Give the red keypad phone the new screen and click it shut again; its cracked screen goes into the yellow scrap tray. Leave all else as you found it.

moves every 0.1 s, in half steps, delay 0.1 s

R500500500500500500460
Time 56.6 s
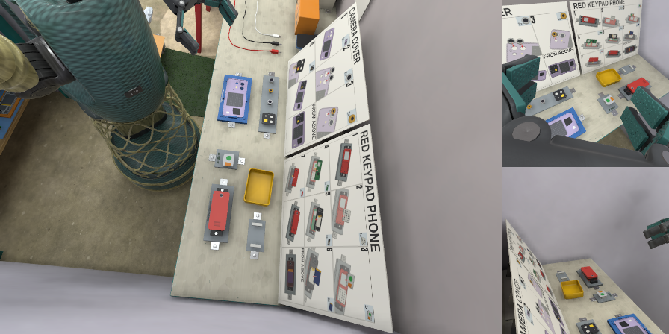C568 R489607383567549445432513428112e379543324

R502506486502504501460
R503516463502510504460
R507528437503518508467
R507538419505524510500
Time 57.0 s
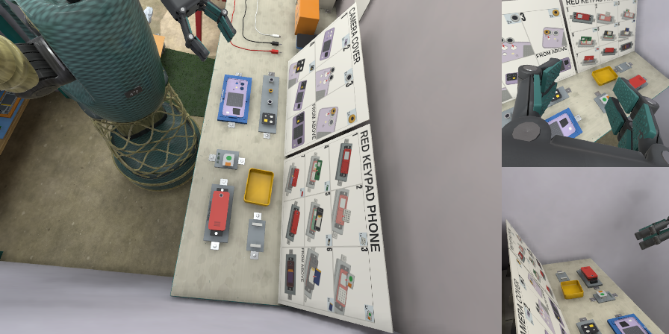C568 R490610375561552440426512434066e380544322

R507542409506526511500
R508542404508528512500
R508542404508528512500
R507544406508528509500e514530465
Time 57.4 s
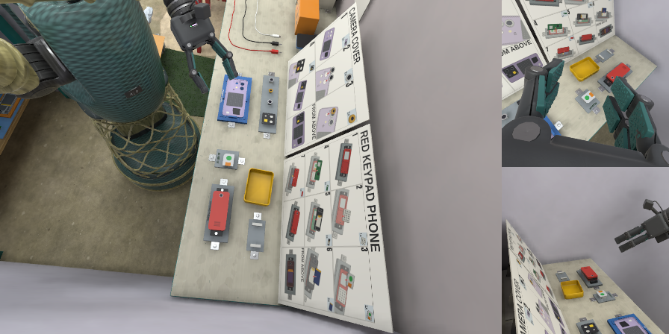C568 R492620354543560433413508451066e382549315

R507544406508528509500
R507542406509528508500
R509542407509528508500
R509542407509528508500
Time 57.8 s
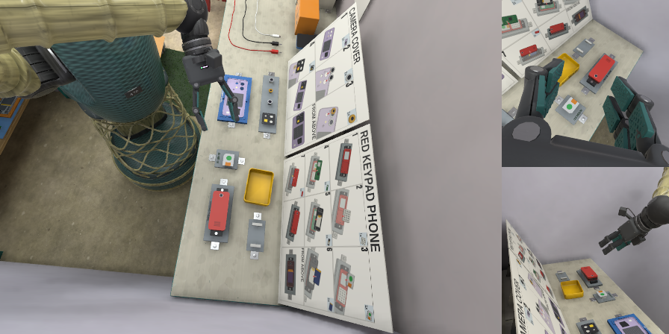C568 R493629333525567430404505471066e384556307

R507542406510526506500
R507542406512526505500e510540458
R507544406512526505500e511542459
R509544407512526505500e510542464
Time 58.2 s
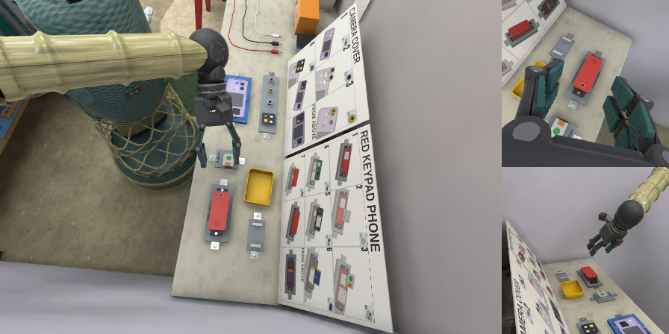C568 R495639312507574434400502492066e387564298

R508548414510526503500
R507556421509522502500
R505560441507516501500
R503556469504508501500
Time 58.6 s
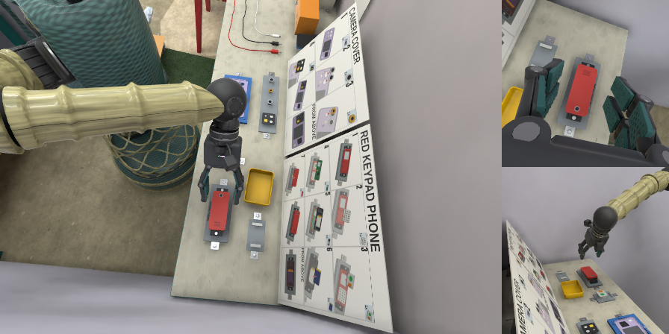C568 R496651295495579440400500509066e390573291

R501538490500502500500
hold
hold
hold
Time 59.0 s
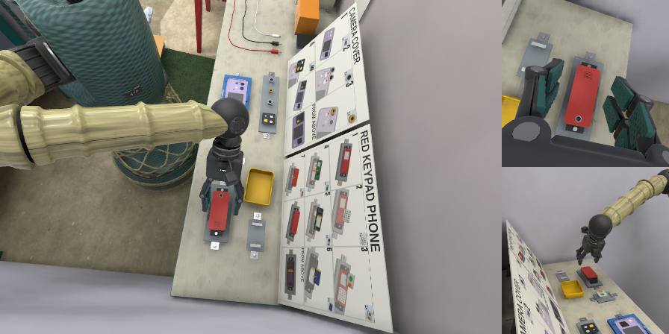C568 R496656293494579440400500510066e391575290

R500504500500500500494
R495520496
R491538489501498498500
R488550487
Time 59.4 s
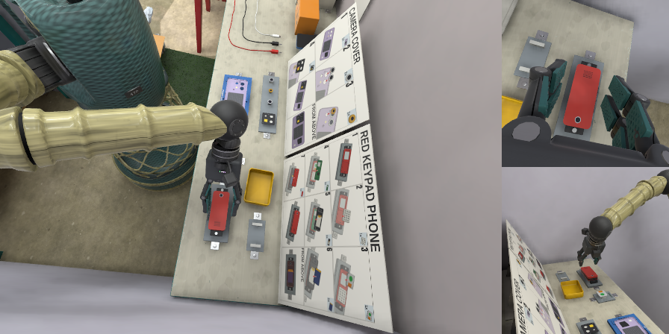C568 R495661292495580440400500509060e390577289

R486552488500498500500
R494542495
R498528499e506518490
R500512500
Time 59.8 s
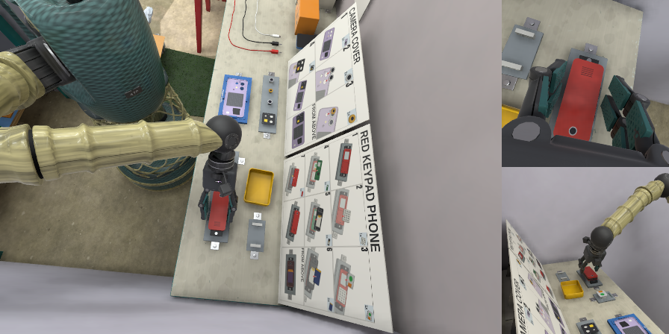C568 R494670291495580440400500508060e391581286

R500504500
hold
R500500503500500500460
R500500500500500500460
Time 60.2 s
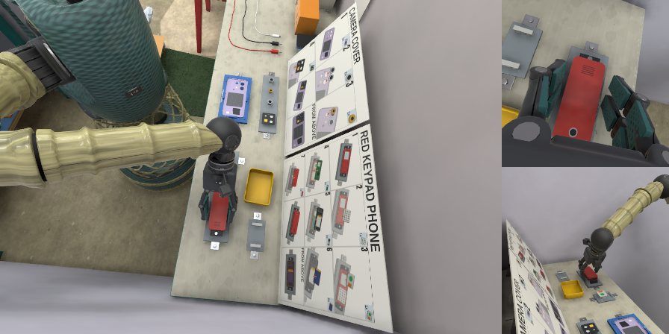C568 R494670291495580440400500508059e391582286

R500498500500500500460
R499498502502500501460
R499498502500500500490
R499498502500500500490
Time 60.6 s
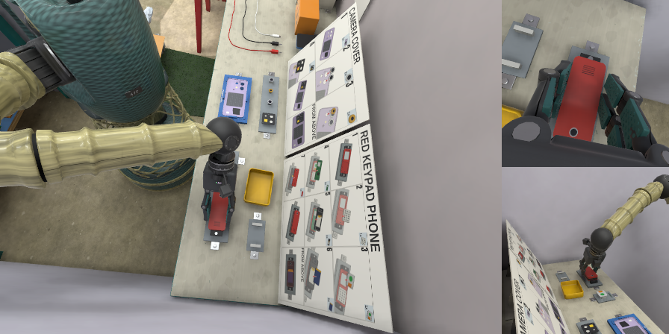C568 R494670291496580440400500508047e391582286

R500496500502500501490
R500492500
R499488502
R499486502
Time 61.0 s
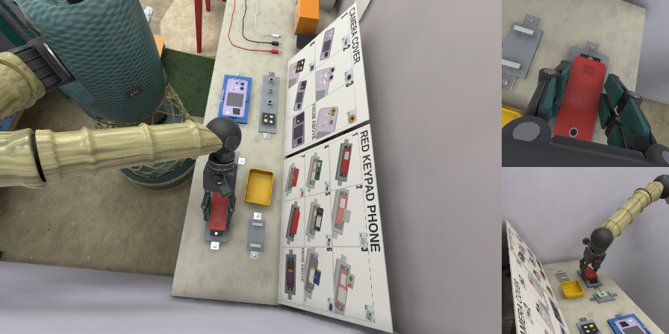C568 R494669291495580440400500508047e390581286

R500488500
R501484498
R500478500
R499476502
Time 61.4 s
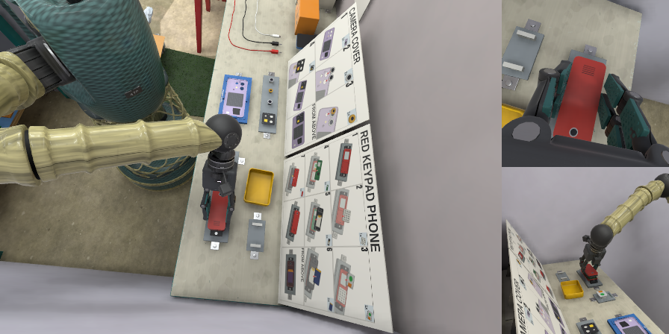C568 R494666291495580440400500508047e389580286

R502482501
hold
R500500500
hold
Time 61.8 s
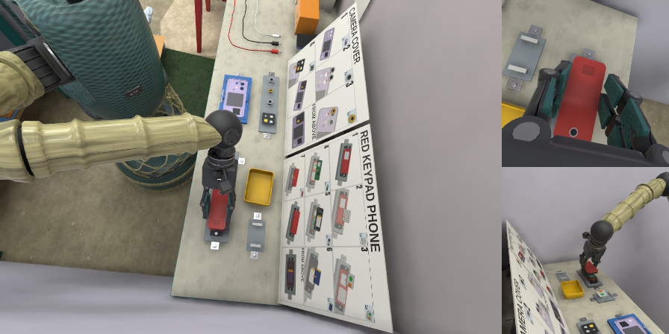C568 R494664291495580440400500508047e389579287

hold
R504490480
R509482455
R516486426
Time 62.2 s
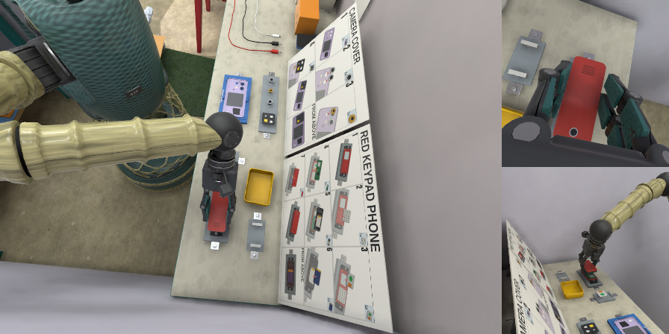C568 R495662286495580441400500508047e388579286

R520494406498500499500
R523500396
R523502396
R521514402e505534478
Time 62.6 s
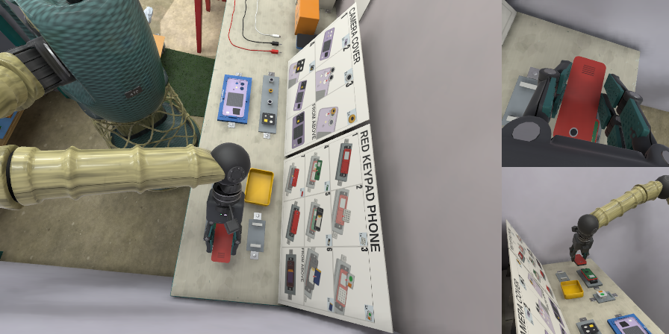C568 R499661264495580441400500509047e387584282

R518530415e508538478
R512552447e512534484
R504566483e515532486
R502552501
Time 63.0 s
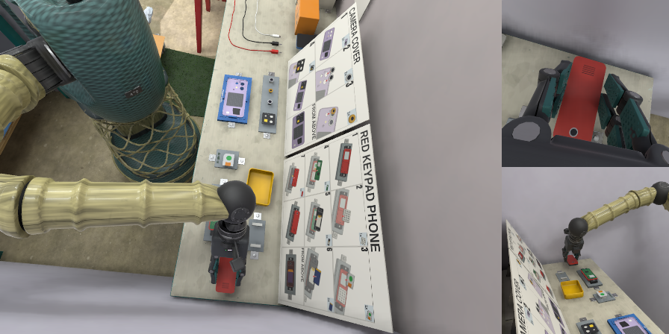C568 R502672252495580440400500508047e389592278

R500530503
R499512502
R500506500500500500513
hold
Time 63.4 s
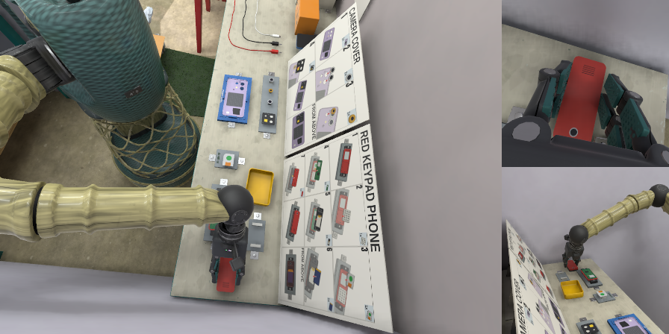C568 R502676252495580440400500508051e390594278

hold
R500498503
R500494503
R502478501
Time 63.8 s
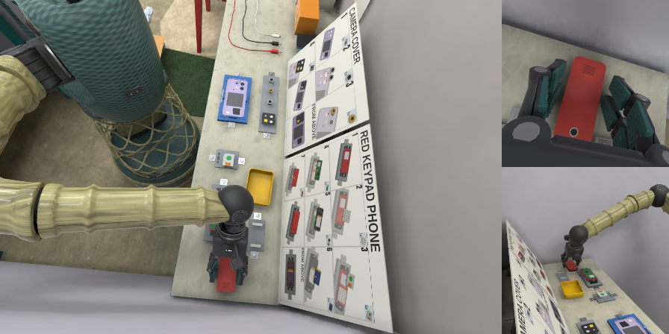C568 R502676252495580440400500508060e390593278

R499458504500500500486
R495444522
R489444543
R485466566
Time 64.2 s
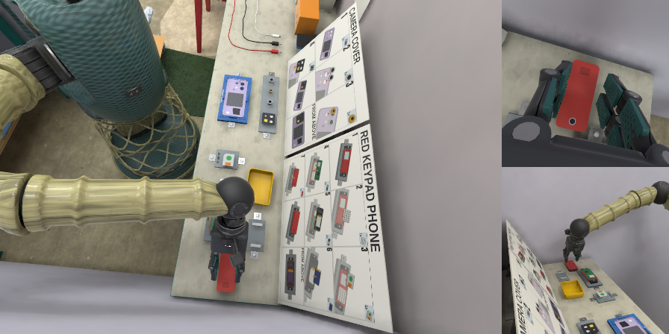C568 R501665257496580440400500508046e387588280

R482488585
R480500591
R480500591
R480502588e507484514
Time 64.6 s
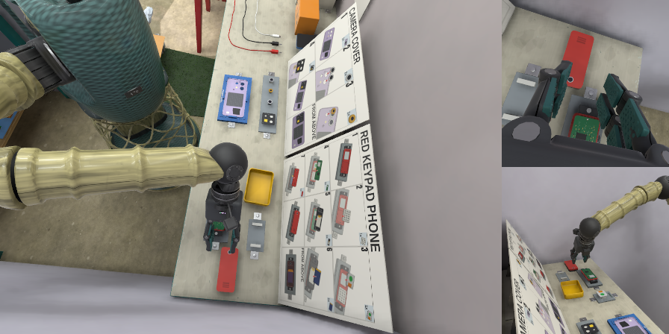C568 R496664276496580440400501508046e387582284

R482504579e511488512
R489510556e511494509
R494516532e512502505
R497514513
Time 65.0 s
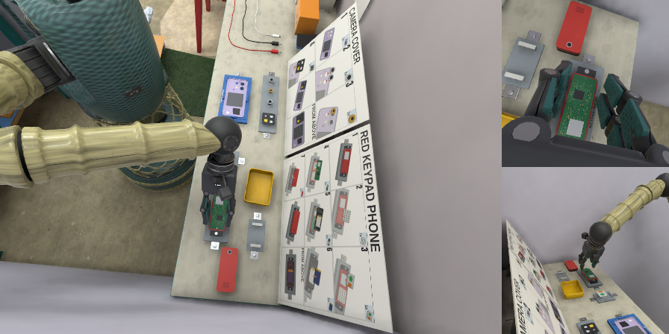C568 R494666289495580440400500508046e389580286

hold
hold
hold
R502510501499500502500
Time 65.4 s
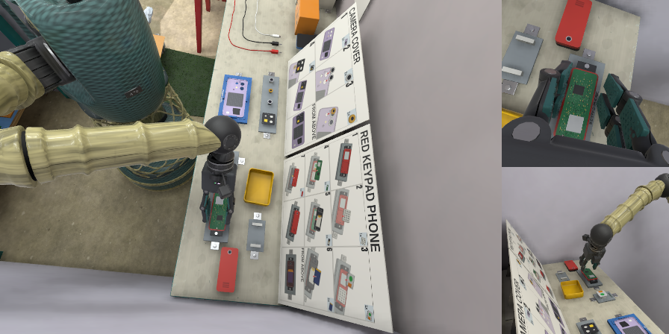C568 R493667289495580440400500508046e389580286

R502518501500500503500
R502518501
R500514500
hold
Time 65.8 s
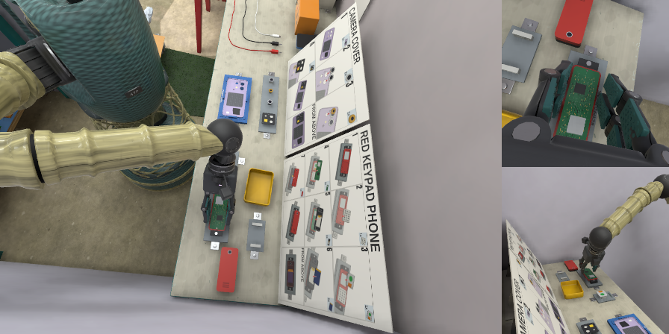C568 R494670289494580440400499508046e391582285

hold
R502500501500500500489
hold
hold
